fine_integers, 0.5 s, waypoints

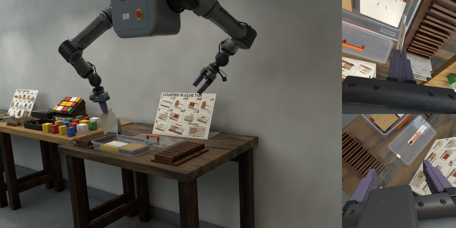R 389 71 1141, -39 56 -73, 53 79 32, 94. L 79 559 1013, 27 4 -96, -28 96 -4, 0. Base. Camera -1108 -1337 1398, 66 73 -19, 73 -68 -6
38945,7120,114150,-5889,-24374,-6517,9400,7949,55874,101339,-4138,28367,-44,44,0,0,0

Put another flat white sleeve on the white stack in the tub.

38937,7109,114139,-5895,-24381,-6519,9400,6148,48587,100608,9045,25092,3194,43,-2,2,0
